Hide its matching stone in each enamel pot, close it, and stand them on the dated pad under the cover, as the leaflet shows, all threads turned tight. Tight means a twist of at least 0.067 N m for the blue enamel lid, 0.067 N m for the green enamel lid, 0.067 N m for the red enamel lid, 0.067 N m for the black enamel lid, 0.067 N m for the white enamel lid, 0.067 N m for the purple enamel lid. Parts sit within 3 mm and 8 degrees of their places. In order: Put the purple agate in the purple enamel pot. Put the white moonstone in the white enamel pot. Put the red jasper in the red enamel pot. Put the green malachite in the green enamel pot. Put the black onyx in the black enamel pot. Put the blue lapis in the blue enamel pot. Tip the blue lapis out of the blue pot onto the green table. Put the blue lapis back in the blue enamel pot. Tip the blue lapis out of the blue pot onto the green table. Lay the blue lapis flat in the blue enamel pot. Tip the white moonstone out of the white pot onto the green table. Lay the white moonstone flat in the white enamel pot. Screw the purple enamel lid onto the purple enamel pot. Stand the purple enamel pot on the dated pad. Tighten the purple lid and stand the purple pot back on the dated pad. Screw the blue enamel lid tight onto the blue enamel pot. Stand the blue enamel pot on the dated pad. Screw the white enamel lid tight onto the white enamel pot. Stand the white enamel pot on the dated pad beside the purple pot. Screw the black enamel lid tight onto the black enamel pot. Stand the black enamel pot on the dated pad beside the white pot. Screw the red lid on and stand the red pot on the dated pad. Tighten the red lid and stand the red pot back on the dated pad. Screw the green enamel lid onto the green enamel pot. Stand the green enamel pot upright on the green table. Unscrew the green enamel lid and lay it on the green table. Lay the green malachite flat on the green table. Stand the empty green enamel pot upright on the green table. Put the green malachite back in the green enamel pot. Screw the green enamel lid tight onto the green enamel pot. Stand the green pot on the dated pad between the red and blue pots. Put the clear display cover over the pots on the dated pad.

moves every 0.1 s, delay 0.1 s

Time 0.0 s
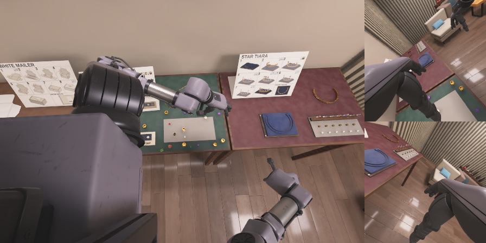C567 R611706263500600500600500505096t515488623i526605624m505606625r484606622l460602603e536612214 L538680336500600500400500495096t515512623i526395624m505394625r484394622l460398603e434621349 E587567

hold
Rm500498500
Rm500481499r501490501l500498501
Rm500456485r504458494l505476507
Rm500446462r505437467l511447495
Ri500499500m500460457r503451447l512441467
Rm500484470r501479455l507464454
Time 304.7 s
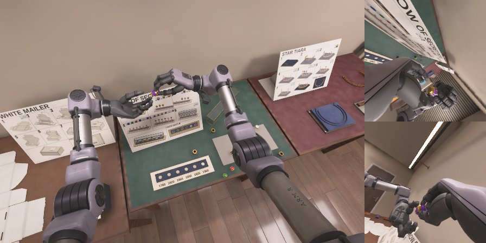C560 R480622361411541479456411511011t515534624i522561625m505559624r488543556l472540551e554616294 L466627357589461525463408487046t515484624i523423625m505423625r489460566l473462559e440612262 E483560

R500501496484514499500t502515495 L513495501513494503500t500490500i499509500m500510500
R500499498489510500500t502517494i499490496m500493497 L511495502508495502500t500489500i499510500m500510500
R499498501495506500500t502515495i499491497m500494498 L509493504505497501500t500491500i500504500m500505500
Rt502514496m500495498 L508496503t500497500i500504500m500504500
R500500499499501500500 L505499501501500500500t500501500i500501500m500501500
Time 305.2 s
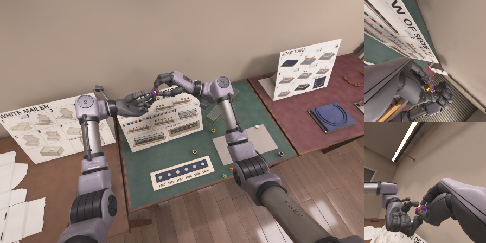C560 R479622360409540488459416536011t515534624i522561625m505559624r488543556l472540551e556629283 L472625358589461526469410469021t515470624i522434625m505435625r489460566l473462559e446620257 E483560

L503500501501500500500t501494498i500505499m500505498r500500499l500500499
R500500501499500500500 L501500501501499501500t500499500i500501500m500501500r500500501l500500501
R500500500498501500500t502513495i499492497 L501500500501499501500t500498500m500501500l500500501
R500500500498501499500t502513496 L501500500502499500500t501490498i500504499m500504499r500500499l500500499
L500500500t502481493i499509497m500508496r500500497l500500497
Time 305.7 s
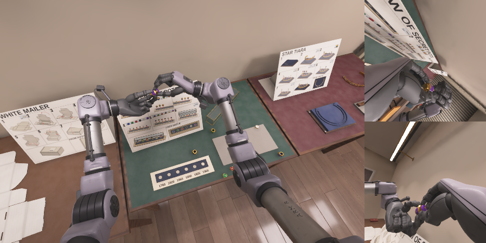C560 R480622360409539488459417538011t515533624i522561625m505559624r488543556l472540551e556629283 L473625359589462526470410468018t515470624i522436625m505437625r489460566l473462560e447621257 E483560

R499500500499500500500t502514496 L500499500501500500500t501485495i499507498m500507497
R499499500498501500500 L500499500502499501500t501488497r500500497l500500498
R500499500497502499500 L500499500t500489497r500500497l500500498
R500500500496502499500 L500500499502499501500t500489497m500506498r500500497l500500498
R500500500496502499500 L500500500503499501500t500490497i500506499r500500497l500500498
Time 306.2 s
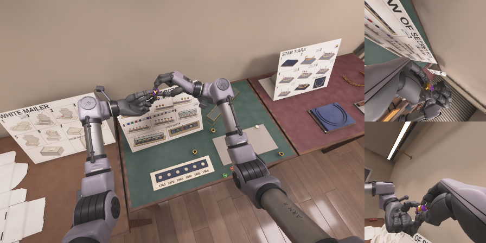C560 R479622360409540488458419542012t514533624i522561625m505560624r488543556l472540551e556630282 L473624358589461526471411465016t516468624i522437625m505438625r489460561l473462556e448622257 E483560

R500500500495502499500 L500500500504498501500t500491498i500505499m500505499r500499497l500500498
R500500500495503499500 L500500500504498500500t500494498i500504499m500503499r500499497l500499498
R500500500496502499500 L500500500503499500500i500503499l500499498
Rt504514496 Lt499497499i500502499m500501499r500499499
Lr500499501l500499500
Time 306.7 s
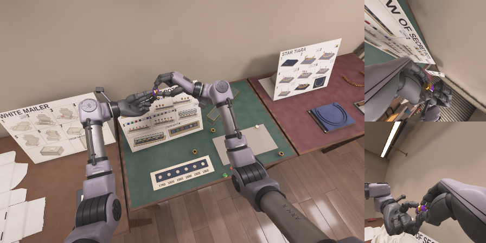C560 R479622360410541488459423549012t514534624i522561625m505560624r488543556l472540551e556632279 L473624358588461525473413459016t515469624i522436625m505439625r488459557l473462553e448623255 E483560

Lt500496499i500503499
R500501499499500500500 Lt501494498i500504499m500502499
Lt501493498i500505499r500500499l500499499
Lt501492498
R500500500t504516494i499491497m500493497 Lt501488497i499507498m500505499
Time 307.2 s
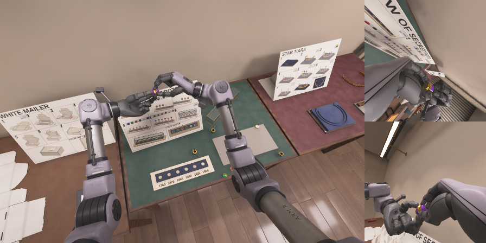C560 R479622360410541488459424550012t515534624i522561625m505560624r488543556l472540551e556632279 L473625358588461525473413459016t515468624i522436625m505439624r488458558l472460552e448623255 E483560

Rt504518493i499490496m500492496 Lt502479493i499512497m500509497
Rt504519493i499489496m500491496 Lt504471488i499516494m500513494
R500500500497501499500t504519493i499488496 L500499500503498501500t504472488r500499499
R500500500495503498500t504521492i499487496m500490496 L500499500505497502500t504474489m500513494l500500499
R500500499493504498500m500490495 L500500500507496502500t504476490i499515495m500512494
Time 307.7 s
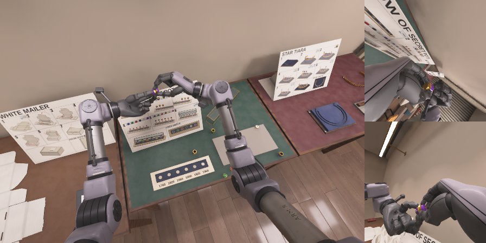C560 R479622361410541488459425552011t515535624i522561625m505560624r488543556l472540551e556632279 L473624358588461526475414456013t515466623i522436625m505440625r488457556l472460552e448624255 E483560

R500500499492504498500 L500500500508496502500t503478492m500511495
R500500499493503498500t504520492 L500499500507497502500t502479492i499514495
R500500499495502498500t505519493i499488496 L500500500505498501500t501480493i499514496m500510496
R500500500497501499500 L500499501503498500500t501481494m500509496
Lt501482494i499513496m500508496
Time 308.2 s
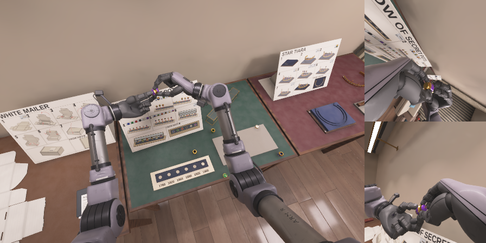C560 R479622360410543488459432562011t514535624i522561625m505561624r488543556l472540551e554634276 L473625358588461526480418447014t516467624i522436625m505440625r488457556l472460551e450627252 E483560

Rt505518494i499489496m500491496 Lt501483494i499512496
Rt505517494 Lt500485495i499510497m500506497
Lt500487496
Rt506517494
Lm500506498
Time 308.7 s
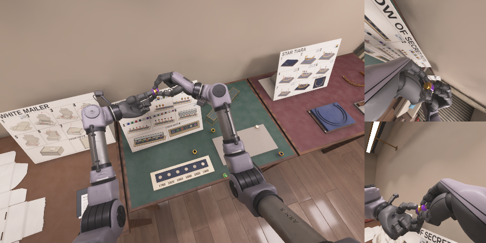C560 R479622360410543488460433562011t514534624i522561625m505561624r488543556l472540551e554634276 L473624358588461527480418446014t516467624i522436626m505440625r488457556l472460551e450627252 E483560

hold
Lt500490497i499508498m500504499
Lt500496499i500503499m500501499
Lt500501500i500499500m500499500
hold
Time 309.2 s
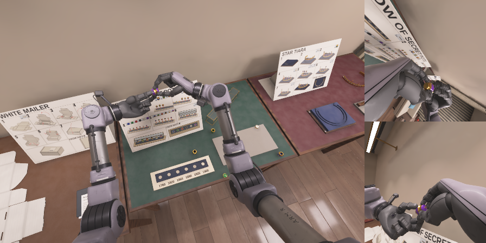C560 R479622360410543488460433562011t516534624i522561625m505560624r488543556l472540551e554634276 L473624358588461527480418446016t516468624i522435626m505440625r488457556l472460551e450627252 E483560

Li500499500m500499500
Lt500501500i500499500
Rt501518493m500494497 Lt500503500i500497500m500497499
Lt500504500i500497500m500496499
Li500498500
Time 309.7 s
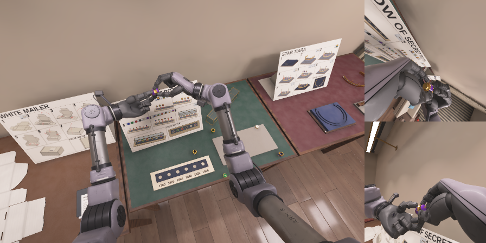C560 R479622360411543488459433562011t517534624i522561625m505559624r488543556l472540551e554635276 L473624358588461527480418446022t516471624i522433626m505436625r488457556l472460551e450627252 E483560

Lm500498500r500501501l500501501
Lm500499501r500501505l500501504
Rt501519493i499488495m500493497 Li500501500m500499501r500503506l500501504
Lr500502507l500501505
Lr500501505l500501504
